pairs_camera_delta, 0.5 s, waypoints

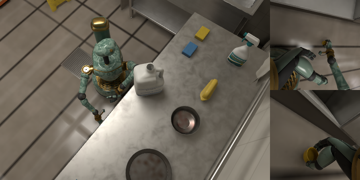R -309 347 2160, 5 36 93, 38 86 -35, 39, tips 12 14 104, 19 67 105, 4 66 105. L -228 86 1946, -92 37 14, -31 -43 -85, 70, tips 12 3 104, 18 -81 105, 3 -80 106. Camera 2188, -1 -37 -93

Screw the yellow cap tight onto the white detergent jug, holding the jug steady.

R: position x=-13 y=-40 z=-44 rotation rx=+5.0 ry=+16.6 rz=-7.7 grip=-15 thumb thumb_x=+5 thumb_y=+33 thumb_z=-10 index index_x=-2 index_y=-20 index_z=-5 middle middle_x=+0 middle_y=-12 middle_z=-3 | L: position x=+0 y=+0 z=+0 grip=-1 thumb thumb_x=+0 thumb_y=+0 thumb_z=+0 index index_x=+0 index_y=+0 index_z=+0 middle middle_x=+0 middle_y=+0 middle_z=+0
